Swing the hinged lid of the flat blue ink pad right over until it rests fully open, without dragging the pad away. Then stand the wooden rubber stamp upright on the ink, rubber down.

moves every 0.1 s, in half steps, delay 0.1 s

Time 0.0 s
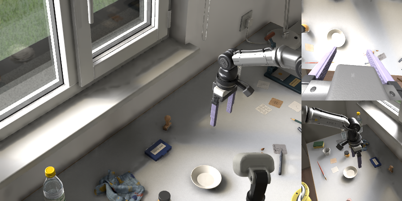C541 R566792563500600500568500574080e612699516

hold
R488512500503500504500
R468530504507500507500
R450550505510500512500
R434564506513500516500
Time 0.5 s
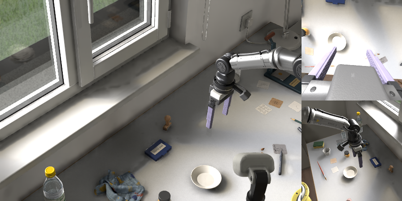C541 R561797564497600503568500574080e611699517

R428572508516500517500
R426576508518500519500
R428576506518500519500
R430576507518500519500
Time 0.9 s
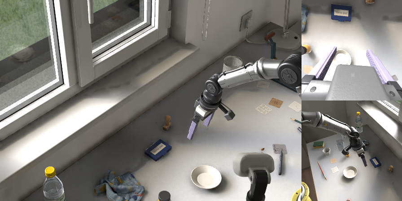C541 R544815565482597517568500573080e599707520

R432578509518500519500
R434580508518500519500
R442574507516500517500
R454562505513500516500
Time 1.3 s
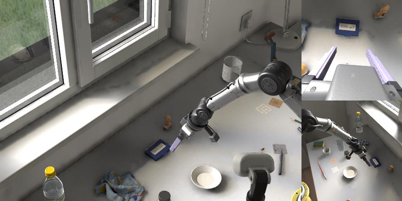C541 R532830567471592527568499573080e591715523

R466548502508500511500
R478536502
R488522500502500502500
hold
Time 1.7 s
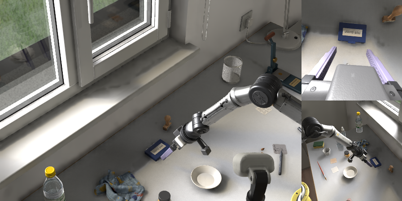C541 R525840567466588532568500573080e586728523

hold
hold
R500502502500500500460
R494518509500500500460
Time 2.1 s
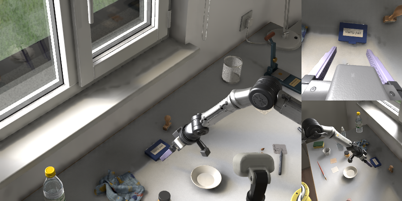C541 R525840567466588532568500573080e586728522

R488534514500500500460
R487534515500500500472
R486524513
R488516510
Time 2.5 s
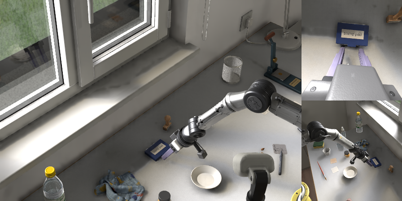C541 R522847570466588532568500573036e583735525

R491508508
hold
R500502500
R500502500
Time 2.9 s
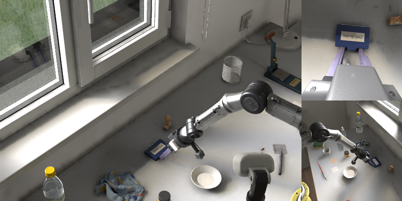C541 R521848571466588532568500573036e582736526

hold
hold
R502500500500500500464
hold
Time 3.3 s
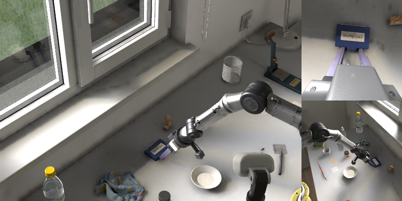C541 R521848571466588532568500573036e582736526

R500500500
hold
R498500500498500498500
R500500500495500493500
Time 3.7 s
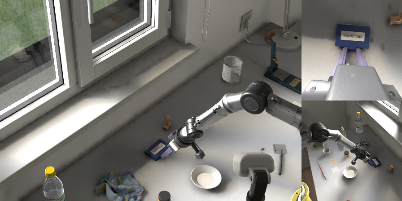C541 R521848571466588532568500573023e582736526

R502500500490500490500
R504500497488500488500
R504500497490500488500
R504498497492500491500
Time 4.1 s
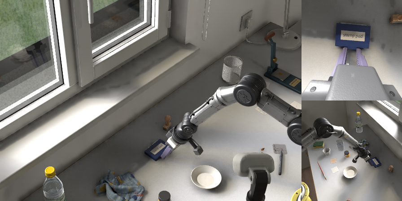C541 R521848571473593525568500573023e576732531

R504498497493500493500
R504498497495500493500
R504496497495500493500
R502494498492500491500
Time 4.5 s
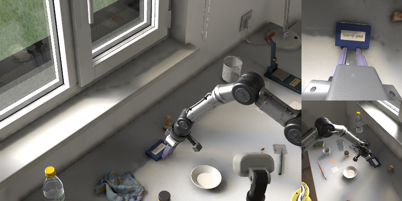C541 R522847570478595521568500574023e576732531

R500488500485500485500
R498480502479500477500
R496478503477500476500
R494478503479500477500
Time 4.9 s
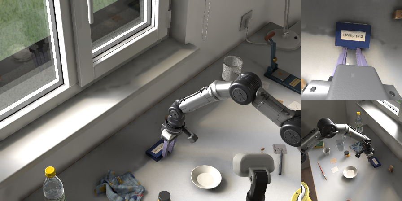C541 R522844570491599509568500574023e574733533

R498486502487500486500
hold
R500500500
hold
R500500500500500500511
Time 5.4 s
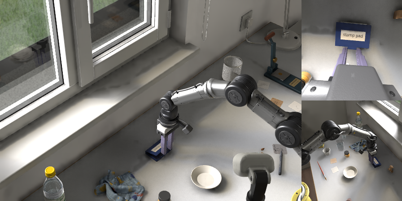C541 R522842571499600501568500574023e572738536

hold
hold
hold
R500502500503500504500
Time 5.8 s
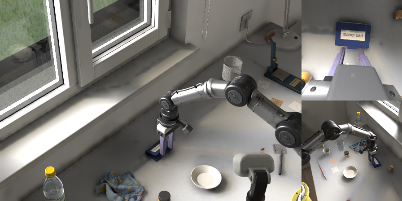C541 R522842571499600501568500574034e572738536

R498506500512500512500
R498508502520500521500
R498508502523500526500
R498508502526500528500
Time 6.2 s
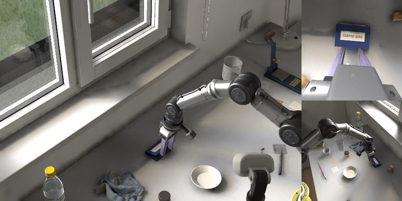C541 R521843571488599511568500573034e574734534

R497508505525500526500
R495504505523500526500
R494502503521500523500
R494500501516500517500
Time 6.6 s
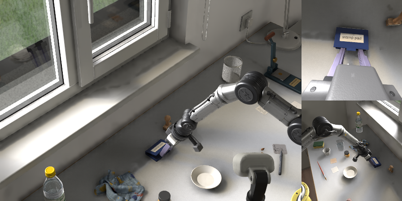C541 R521844572468590530568500574034e579731528

R494498503513500514500
R496496503513500514500
R496496503515500515500
R497494505515500515500
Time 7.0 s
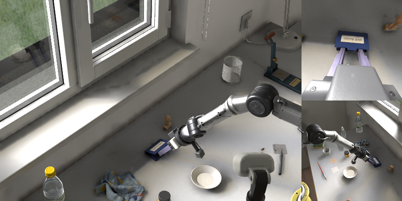C541 R519843572459583538568500574034e586736523

R499492504513500514500
R495486505
R491484508
R488482512498500498500
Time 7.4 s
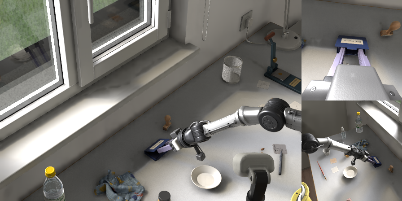C541 R518840574452576544568500574034e595745517

R488484512495500497500
R486486513495500495500
R490492510495500493500
hold
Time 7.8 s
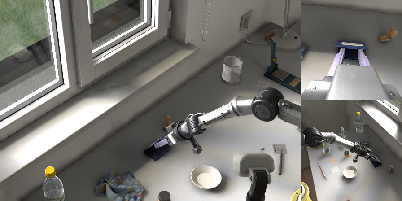C541 R515837577455580541568500574034e588737523

hold
R500500500
hold
R502496500502500502500
R505490495503500504500
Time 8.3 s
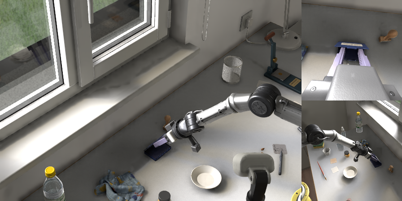C541 R515837577456580541568500574034e587736523

R505486495505500505500
R496486501505500505500
R493490505505500505500
R493498507
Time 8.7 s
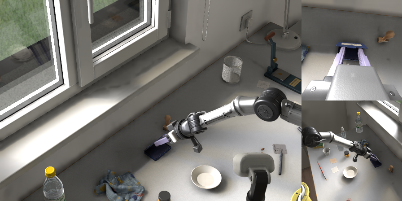C541 R515834576453577543568500574034e591738520

R497504505503500504500
hold
hold
R498500500
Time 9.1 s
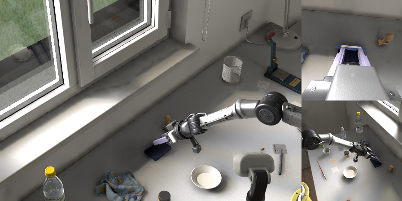C541 R514834577451575545568500574034e592741519

hold
R500500500500500500466
hold
hold
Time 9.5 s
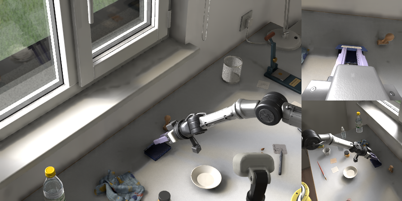C541 R514834577451575545568500574023e592741519

hold
R498500500498500498500
R496498503495500493500
R495496505492500489500
R495494505490500488500
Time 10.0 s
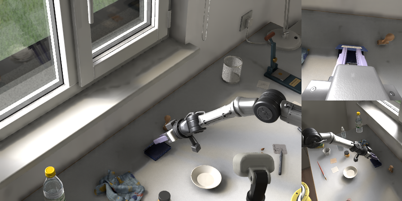C541 R514834578453577543568500574023e590738521

R497494505490500488500
R495494507490500490500
R495494507490500490500
R495494507492502489500
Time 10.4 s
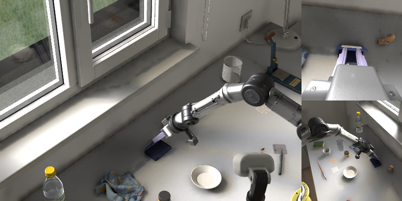C541 R513833579461585536568500574023e579727529

R495494507492500489500
R491494508487500486500
R489494508482500481500
R487494509477500478500
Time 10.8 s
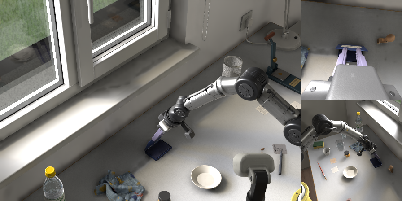C541 R512833580469590530568499573023e577727531

R488496510477500478500
R488498510479500477500
R488498510479500477500
R490500510479500477500
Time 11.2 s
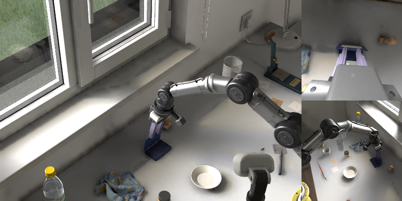C541 R509832582485598514568500573023e572737536

R490502510479500477500
R493502507484500483500
R498500502
R500500500498500498500
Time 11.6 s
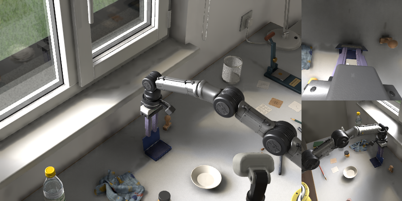C541 R507832584502600499568500574023e565758543

hold
hold
hold
R500500500500500500510
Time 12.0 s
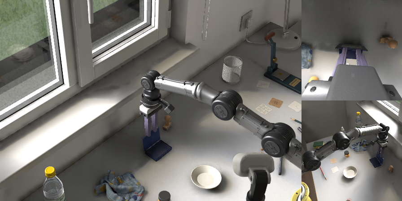C541 R507832584502600499568500574023e565758543

R500500500500500500507
hold
hold
R496502503502500502500
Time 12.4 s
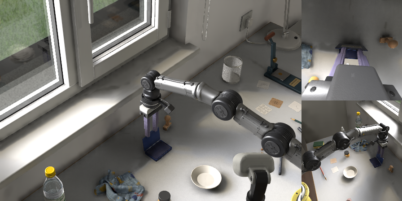C541 R507832584502600499568500574030e565759543

R491506508505500505500
R485510515506502509500
R481514520508502511500
R479520520510500510500
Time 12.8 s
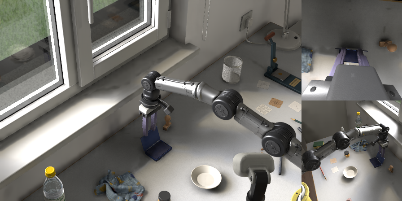C541 R505833586497600502568501573030e565758543

R477522521512500512500
R479526518513500514500
R481526518513500514500
R485526515512500512500
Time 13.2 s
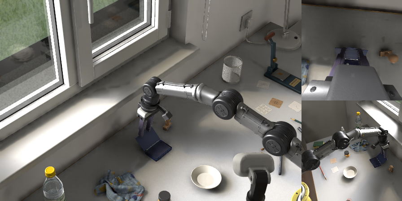C541 R500839591487598512568500573030e565757542

R488526510510500510500
R493522505508500509500
R496514503505500507500
R498508502
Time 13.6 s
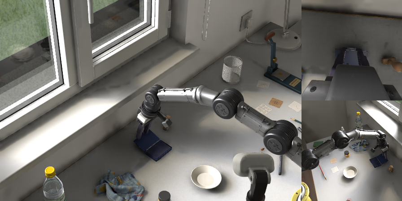C541 R498844592480596518568500573030e566756542

hold
hold
hold
R504480501500500500522
R513458506
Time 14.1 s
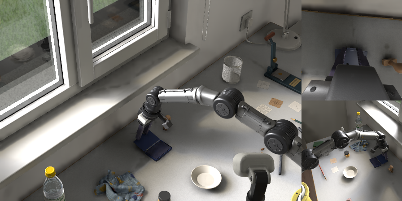C541 R498844592480596518568500573030e566755542

R530446517500500498500
R546448526
R558458536498500498500
R567472542
